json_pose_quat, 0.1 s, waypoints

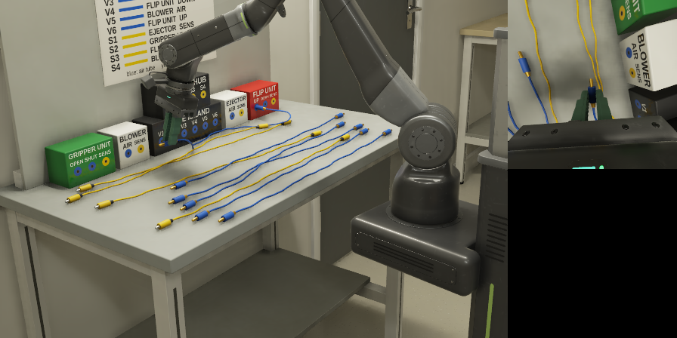R 616 274 78, 17 17 -97, 99 -4 16, 12. Base. Camera -733 1213 589, 70 -63 -35, -68 -73 -4
{"arm": {"position": [0.616, 0.274, 0.078], "rotation": [0.003, -0.710, -0.694, -0.121], "gripper": 0.012}, "base": [0.000, 0.000, 0.000]}

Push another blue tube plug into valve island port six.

{"arm": {"position": [0.565, 0.201, 0.090], "rotation": [0.008, -0.811, -0.577, -0.101], "gripper": 0.000}}
